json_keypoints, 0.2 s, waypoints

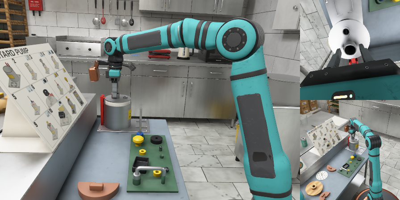R 430 -646 175, 0 0 -100, 32 95 0, 56. Camera 666 336 469, -38 -87 -31, -92 38 5
{"arm": {"points": [429.7, -646.0, 294.8, 417.8, -681.6, 174.7, 442.2, -610.1, 174.9]}}

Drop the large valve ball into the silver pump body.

{"arm": {"points": [428.4, -636.3, 333.1, 420.4, -662.5, 213.2, 437.2, -611.7, 213.0]}}
